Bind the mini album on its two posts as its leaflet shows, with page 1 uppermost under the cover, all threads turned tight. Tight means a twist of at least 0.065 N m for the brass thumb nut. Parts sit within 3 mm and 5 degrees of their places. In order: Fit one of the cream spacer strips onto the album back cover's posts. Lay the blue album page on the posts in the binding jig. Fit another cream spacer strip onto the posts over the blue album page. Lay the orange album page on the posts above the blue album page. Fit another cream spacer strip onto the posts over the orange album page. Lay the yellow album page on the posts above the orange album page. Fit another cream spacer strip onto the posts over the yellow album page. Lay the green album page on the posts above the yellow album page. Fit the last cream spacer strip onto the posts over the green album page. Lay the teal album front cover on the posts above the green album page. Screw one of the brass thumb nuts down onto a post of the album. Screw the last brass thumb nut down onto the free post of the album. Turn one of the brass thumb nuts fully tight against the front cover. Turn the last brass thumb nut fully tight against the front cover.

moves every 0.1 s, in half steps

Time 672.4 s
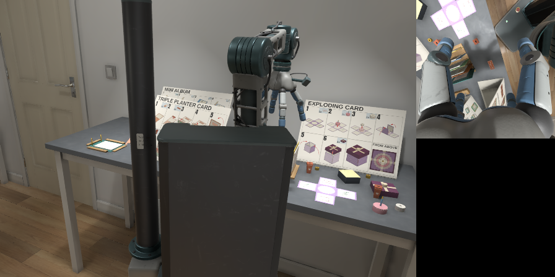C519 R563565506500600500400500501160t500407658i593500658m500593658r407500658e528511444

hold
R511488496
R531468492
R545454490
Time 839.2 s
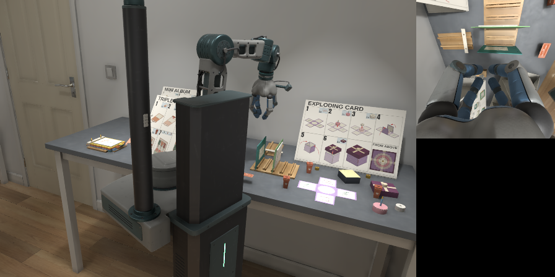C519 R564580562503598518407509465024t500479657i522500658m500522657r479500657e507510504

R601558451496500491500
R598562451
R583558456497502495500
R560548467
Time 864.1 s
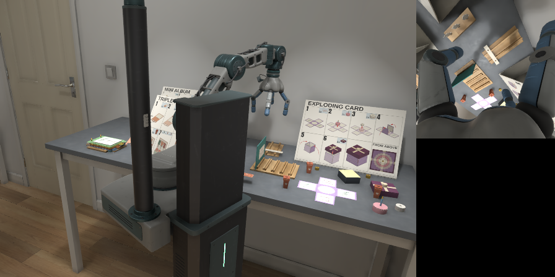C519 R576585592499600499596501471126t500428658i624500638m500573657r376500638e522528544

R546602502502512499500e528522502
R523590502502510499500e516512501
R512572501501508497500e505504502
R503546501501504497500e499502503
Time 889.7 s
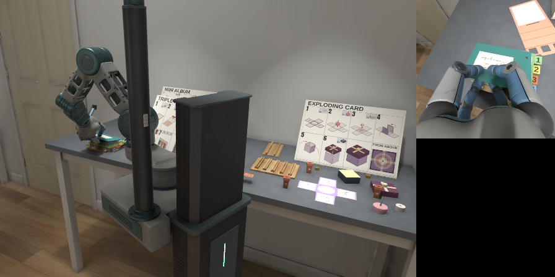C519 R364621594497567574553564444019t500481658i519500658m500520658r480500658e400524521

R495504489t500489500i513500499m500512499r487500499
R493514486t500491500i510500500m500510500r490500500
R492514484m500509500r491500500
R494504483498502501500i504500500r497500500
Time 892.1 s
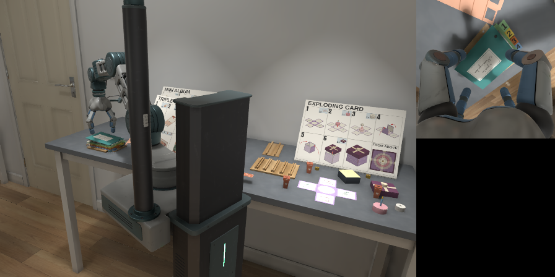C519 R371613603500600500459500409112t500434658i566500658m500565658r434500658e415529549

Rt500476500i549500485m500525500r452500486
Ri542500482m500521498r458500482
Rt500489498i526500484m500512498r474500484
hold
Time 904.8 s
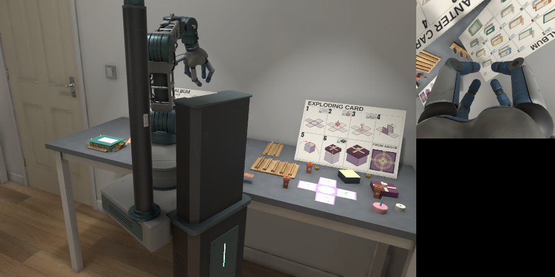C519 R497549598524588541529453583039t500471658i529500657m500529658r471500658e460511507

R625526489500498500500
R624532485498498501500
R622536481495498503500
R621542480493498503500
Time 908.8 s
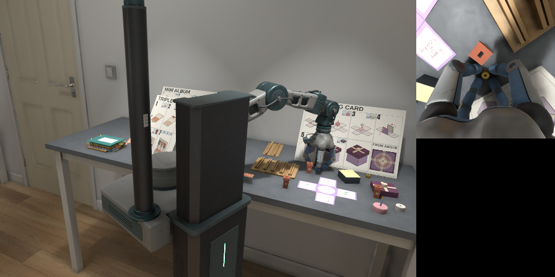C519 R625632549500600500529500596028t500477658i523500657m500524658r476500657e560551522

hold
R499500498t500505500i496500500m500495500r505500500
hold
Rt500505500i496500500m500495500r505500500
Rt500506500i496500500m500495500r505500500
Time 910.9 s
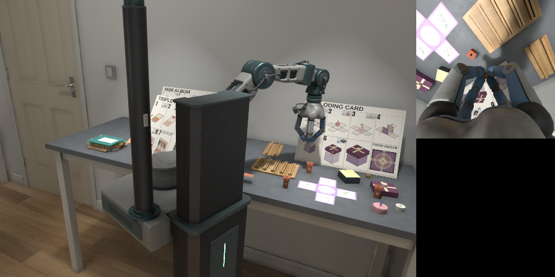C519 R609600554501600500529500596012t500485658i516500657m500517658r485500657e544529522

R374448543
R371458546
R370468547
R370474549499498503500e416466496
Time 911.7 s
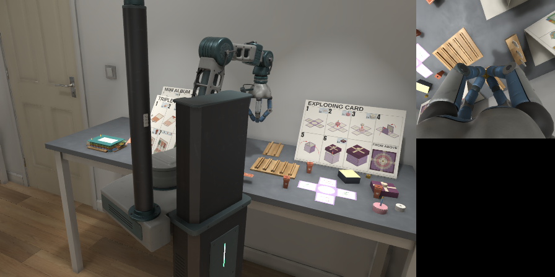C519 R555586576501600501516499599012t500485658i516500657m500517658r485500657e506512523

R375492562498448501500
R376496566498444501500
R377498568500440500500
R378498570501434502500
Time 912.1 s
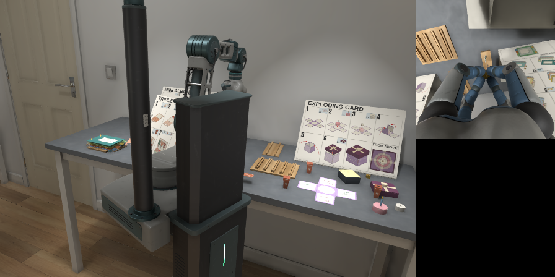C519 R529585590501600500476500597012t500485658i516500657m500517658r485500657e495511526

R379502571501430502500
R382504572501428502500
R382506572500424500500
R382506572500422500500
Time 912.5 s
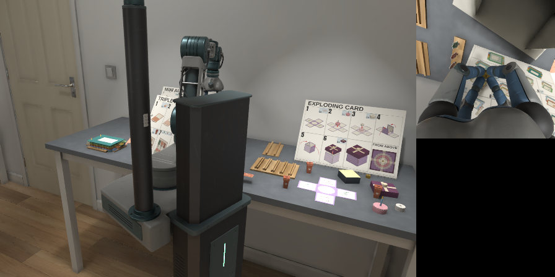C519 R504586606500600500430500571012t500485658i516500657m500517658r485500657e488513536

R380508573500420500500
R379510571501418502500
R379510567501416502500
R376510562501416502500
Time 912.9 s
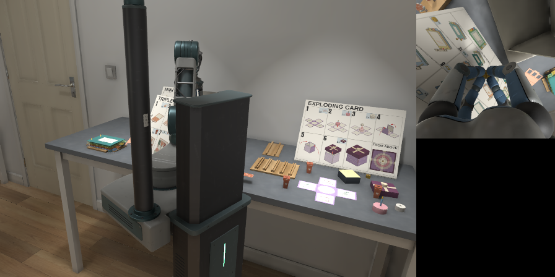C519 R478587621500600499402500519012t500485658i516500657m500517658r485500657e479518550

R372510557503416501500
R371510551503414501500
R368508539502414499500
R365508529502416499500
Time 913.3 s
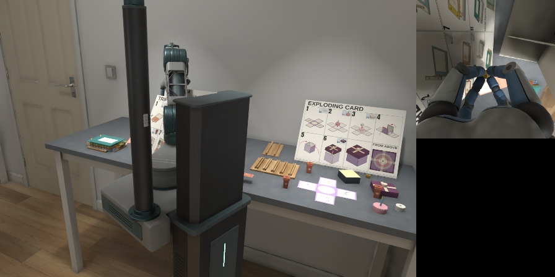C519 R454589631500600500407500464012t500485658i516500657m500517658r485500657e465526562

R361506516501416502500
R360502505501418502500e418536524
R362500491501420502500e410526508
R362502480500422500500e408522498
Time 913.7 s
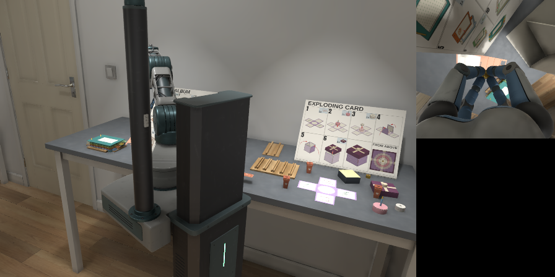C519 R421590634500600500451500413012t500485658i516500657m500517658r485500657e447534567

R363504468500426500500e413522495
R367506464501430502500e418526491
R370512456501432502500
R370520451500436500500
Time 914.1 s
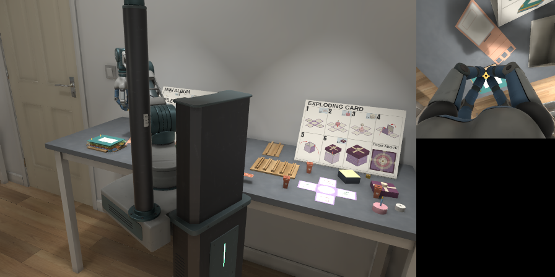C519 R392592627500600500502500400012t500485658i516500657m500517658r485500657e429539566

R377534448500442500500
R386552448500446500500
R407574454501452502500e464546504
R429592463501460502500e483572519
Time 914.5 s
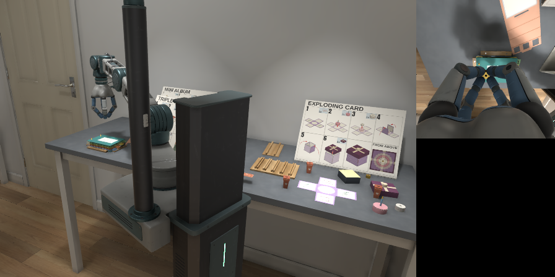C519 R368602616501600500542500409012t500485658i516500657m500517658r485500657e415548564

R463588478499476503500e500572518
R485566487499488503500
R498536496
hold
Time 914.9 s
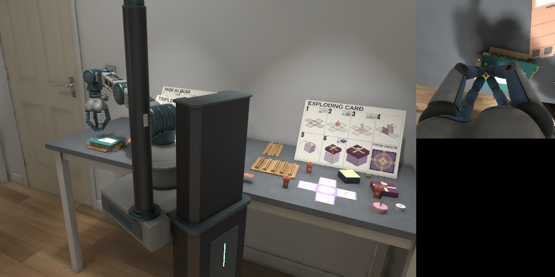C519 R363617613500600501552500415012t500485658i516500657m500517658r485500657e415561567

hold
hold
R500500500
hold
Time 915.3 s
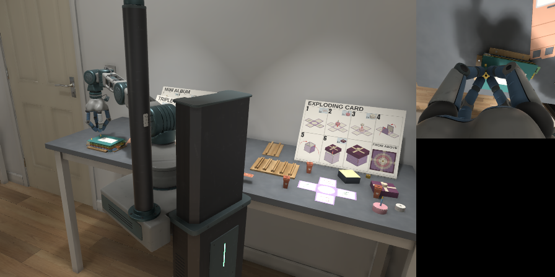C519 R363617613500600500552500415012t500485658i516500657m500517658r485500657e415561567

R495500498498500501500
R488498499496504502500
R487498500496506502500e482458482
R492498502498506501500e484448472
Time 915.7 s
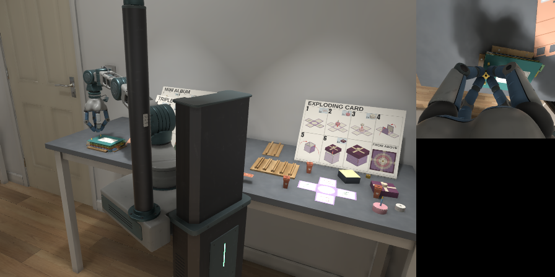C519 R360617613499600498550499413012t500485658i516500657m500517658r485500657e413556565

R503498501502508499500e487452473
R510498502504506498500e491460478
R511500504505504497500e493470481
R507498501e495484489
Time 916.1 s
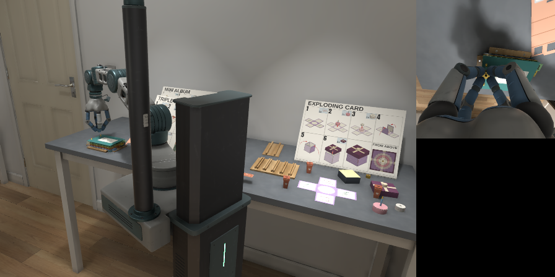C519 R362617614499600500546500411012t500485658i516500657m500517658r485500657e411547561

R502500499e497494495
Rt500504498m500491495r508501495
hold
hold
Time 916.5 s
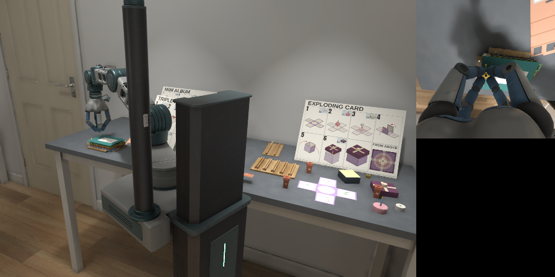C519 R362617613500600500546500411012t500485658i516500657m500516657r485500657e411546560

R502508508
R504518513t500505498i495501498r507501497
R503520512
R502516504
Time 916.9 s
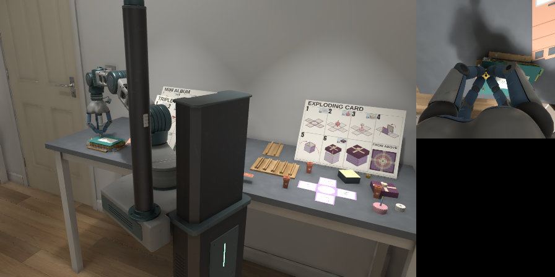C519 R363620615500600500546500411012t500485658i517500657m500516657r485500657e411548561

R500510500
R500506500
R500506500
hold
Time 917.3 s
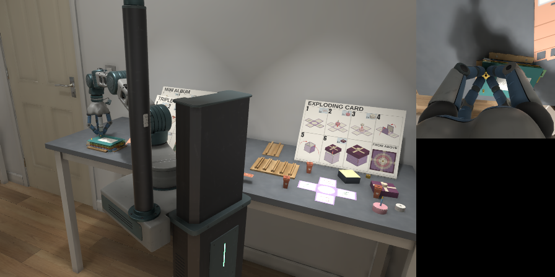C519 R363622615500600500546500411012t500485658i517500657m500516657r485500657e411549561

R500504500
R500506500
hold
hold
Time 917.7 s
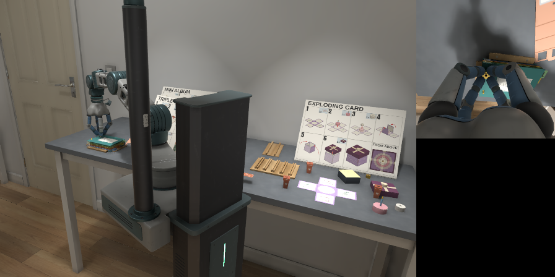C519 R363623615500600500546500411012t500485658i517500657m500516657r485500657e411549561

Ri494500497m501492497
hold
hold
hold
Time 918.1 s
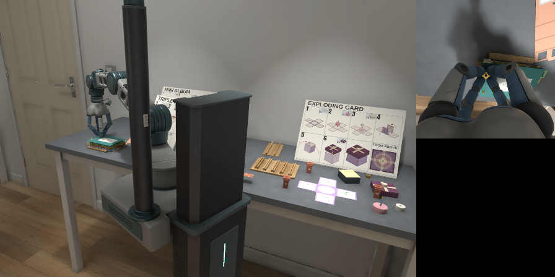C519 R363623615500600500546500411012t500485658i516500657m500517658r485500657e411549561

R500502500500508500500
R500504500500548500500
R500502500500592500500
R500500500500612500500
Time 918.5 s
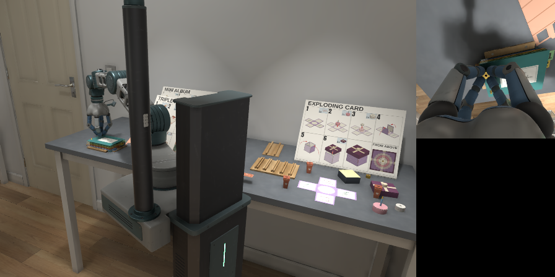C519 R363623616500600500504500400012t500485658i516500657m500517658r485500657e410549561

R500500500500616500500
R500500500500618500500
R500500500500618500500
R500500500500618500500
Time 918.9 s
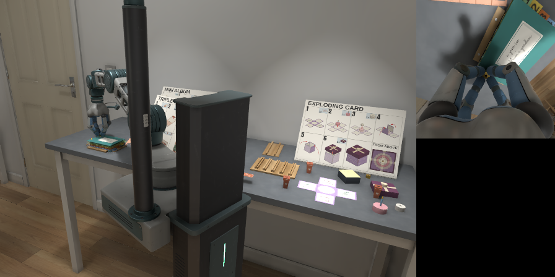C519 R363623616500600500434500425012t500485658i516500657m500517658r485500657e408547560

R500500500500618500500
R500500500500618500500
R501500502500618500500
R501500502500616500500
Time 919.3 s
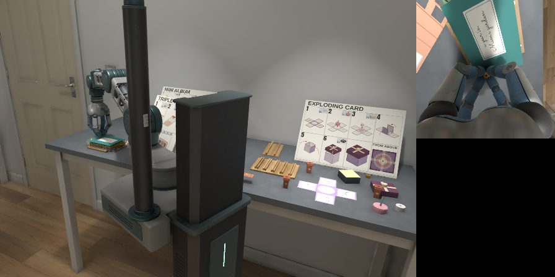C519 R363623616500600500400500501012t500485658i516500657m500517658r485500657e406547559

R501500502500616500500m501491495r506500497
R500500500500618500500m501491495
R502500499500618500500m501491496
R502500499501618502500
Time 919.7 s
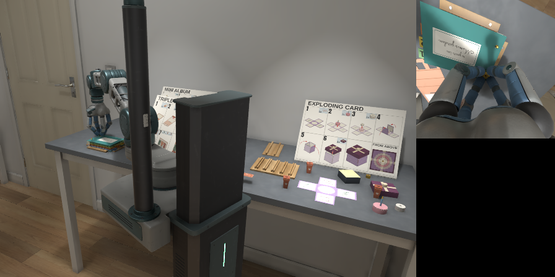C519 R363623616500600500444500583012t500485658i516500657m500516657r485500657e405547558

R502500499501618502500
R499500498500616500500
R499500498500616500500
R500500500500618500500
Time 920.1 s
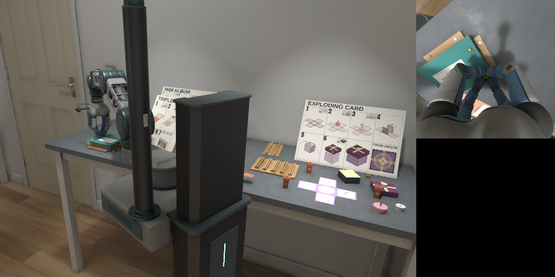C519 R363623615500600500526500597012t500485658i516500657m500516658r485500657e403548556

R500500500500618500500
R500500500500618500500i494500497m501491495
R499500498500618500500m501491495
R499500498500618500500m501491496
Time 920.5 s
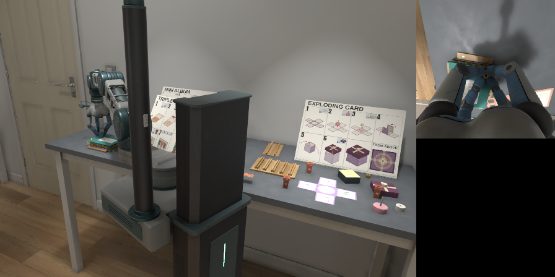C519 R363623615500600500590500543012t500485658i516500657m500516657r485500657e402549555

R500500500500618500500m501492496
R500500500500616500500t500506497m501492496
R500500500500618500500t500504498i495500498m501494497r504500498
R500500500500618500500t500501499i498500499m500498499r501500499
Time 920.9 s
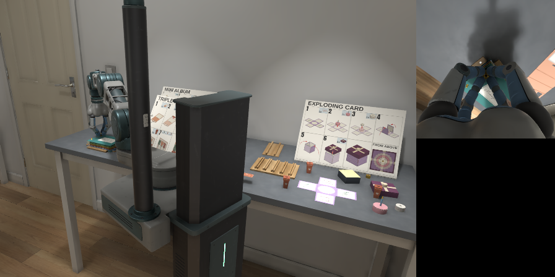C519 R363623615500600500591500459013t500485658i516500657m500517657r485500657e401551555

R500500500500610500500t500499500i501500500m500501500r499500500
R499500498500570500500t500497500i503500500m500503500r497500500
Rt500495500i505500500m500505500r495500500
R500500500502504499500t500493500i506500500m500505500
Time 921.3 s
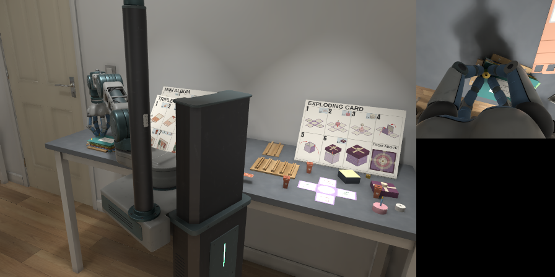C519 R363623615500600500567500426018t500482658i519500657m500519658r482500657e401552554

Rt500496500m500503500
R500500500500500500500i501500501m500501500r498500501
hold
hold
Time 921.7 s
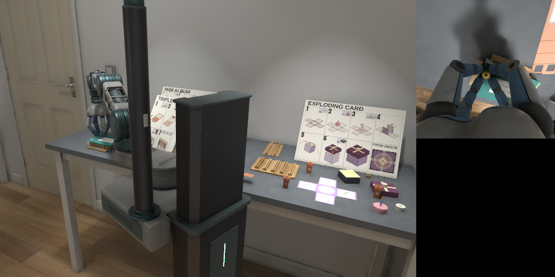C519 R363623615500600500567500425025t500478658i523500658m500522658r478500657e401552554

Ri499500500
R500498500500474500500
R500498500500428500500
R501498502500394500500e503498501
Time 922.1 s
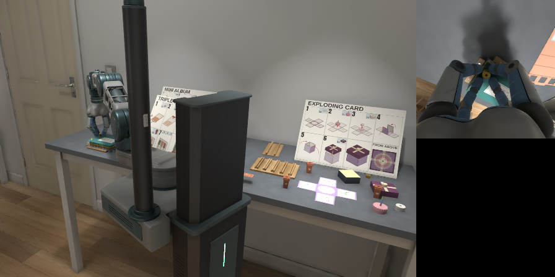C519 R363623615500600500582500443025t500478658i522500658m500522658r478500658e401551554

R500498500500384500500
R500500500500382500500
R500500500500382500500
R501500502500382500500
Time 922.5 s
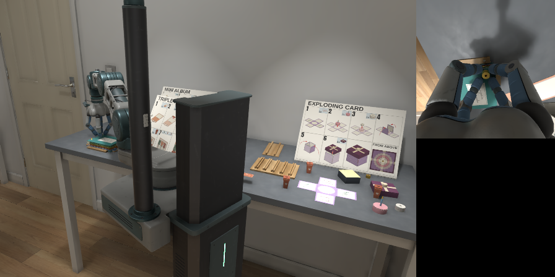C519 R363623615500600500594500535025t500478658i522500658m500522658r478500658e402550555

R500498500500382500500
R500500500500382500500
R500500500500382500500
R500500500500382500500
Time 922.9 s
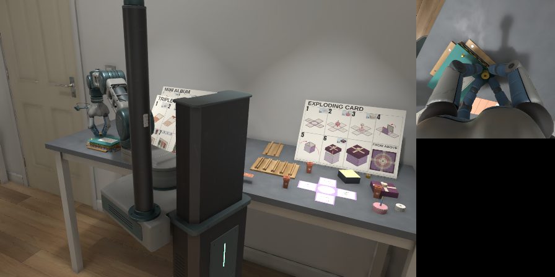C519 R363623615500600500534500594025t500478658i522500658m500522658r478500658e403548556

R500498500500382500500
R500500500500382500500
R500500500500382500500
R500500500500382500500
